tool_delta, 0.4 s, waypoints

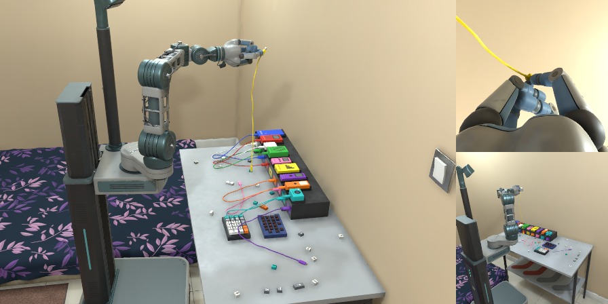R 137 515 1886, 94 4 33, 4 -100 2, 0, tips 0 21 128, 9 0 153, 0 -19 95, -9 0 154. Base. Camera 1115, 1 46 89, 100 -2 0

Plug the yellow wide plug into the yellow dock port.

Rt500506494i483500488m500495503r517500488 B500500500
